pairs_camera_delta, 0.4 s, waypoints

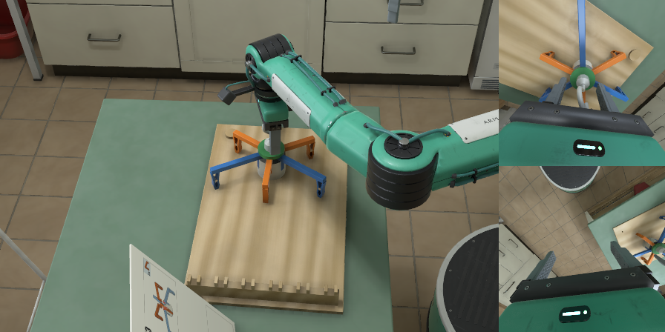R 319 -346 1580, 3 69 72, -42 67 -61, 110. L 45 -59 1549, 3 69 72, -19 -71 68, 60. Camera 2032, -3 -69 -72

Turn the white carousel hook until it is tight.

R: position x=+1 y=+0 z=+0 | L: position x=+14 y=-71 z=-84 rotation rx=+0.0 ry=+0.0 rz=+0.1
